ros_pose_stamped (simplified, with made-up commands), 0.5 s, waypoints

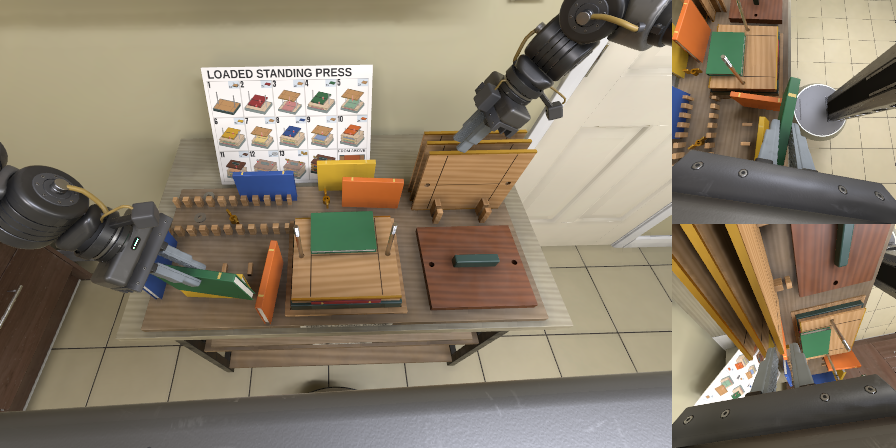R 605 -286 266, 2 42 -91, -100 3 -1, 19. L 350 208 251, -3 -53 -84, -97 21 -9, 14. Base. Camera 120 -5 727, 55 -3 -84, -6 -100 0
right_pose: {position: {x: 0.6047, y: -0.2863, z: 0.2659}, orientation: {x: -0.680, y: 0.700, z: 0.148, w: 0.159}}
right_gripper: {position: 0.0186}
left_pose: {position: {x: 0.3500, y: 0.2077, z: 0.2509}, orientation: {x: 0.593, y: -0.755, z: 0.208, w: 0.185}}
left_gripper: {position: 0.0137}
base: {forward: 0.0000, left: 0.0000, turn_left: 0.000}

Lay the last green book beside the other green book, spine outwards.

right_pose: {position: {x: 0.6156, y: -0.3430, z: 0.2559}, orientation: {x: -0.678, y: 0.694, z: 0.168, w: 0.174}}
left_pose: {position: {x: 0.3366, y: 0.1483, z: 0.2509}, orientation: {x: 0.435, y: -0.778, z: 0.414, w: 0.185}}
left_gripper: {position: 0.0065}
base: {forward: 0.0000, left: 0.0000, turn_left: -0.001}
